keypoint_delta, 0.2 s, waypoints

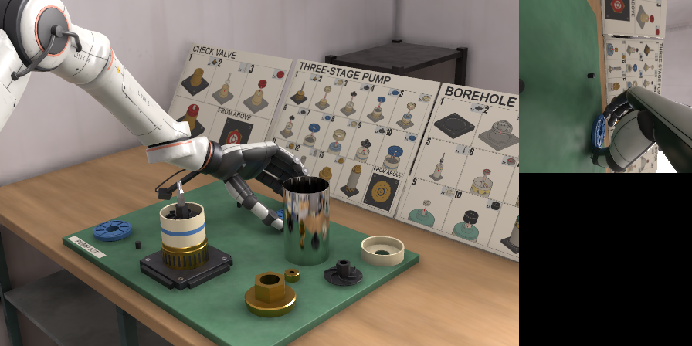R 38 555 1206, 69 67 -25, 41 -8 91, 65, tips 21 22 176, 30 114 178, 6 104 177, -18 103 173, -39 106 155. Base. Camera 594, -1 36 93, 100 4 0

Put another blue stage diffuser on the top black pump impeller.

R500473500504500512494502488t501506499i499489499m500502500r500500500l500501500 B500500500
